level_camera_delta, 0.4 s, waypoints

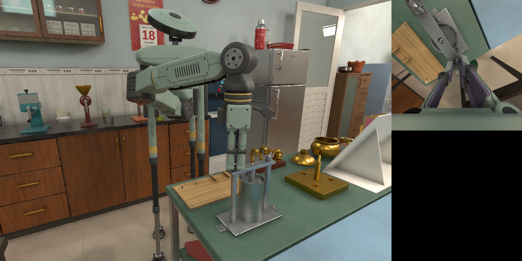R 98 215 501, 0 100 0, -9 0 -100, 14. Base. Camera 397, 0 26 97, 100 1 0

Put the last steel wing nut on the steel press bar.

R500500500500579500511 B500500500
